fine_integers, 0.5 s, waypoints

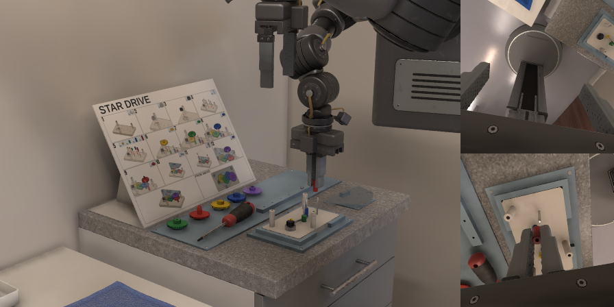R 329 -296 95, 0 0 -100, -96 29 0, 10. L 315 38 394, 0 0 -100, 0 -100 0, 110. Camera -27 1119 593, 35 -89 -29, -93 -37 0
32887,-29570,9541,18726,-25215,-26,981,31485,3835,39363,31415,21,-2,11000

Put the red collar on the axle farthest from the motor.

32386,-29781,7891,18722,-25219,-7,0,31482,3815,39368,31414,28,-1,11000
